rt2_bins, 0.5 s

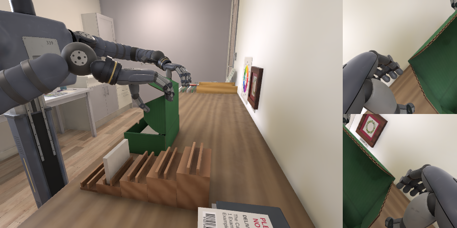R 615 -13 203, 27 37 -89, 67 59 45, 56, tips 15 11 124, 21 82 126, 4 83 125, -13 83 121, -28 85 109. L 566 276 202, 37 -26 -89, -83 33 -44, 56, tips 15 -11 124, 21 -82 125, 4 -82 125, -12 -83 122, -28 -85 109. Camera 860 -444 327, -40 86 -31, 91 41 -2

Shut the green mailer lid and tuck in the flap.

0 133 135 127 128 129 132 106 128 128 128 128 128 128 128 128 128 128 128 128 128 128 128 133 118 129 128 127 127 107 128 128 128 128 128 128 128 128 128 128 128 128 128 128 128
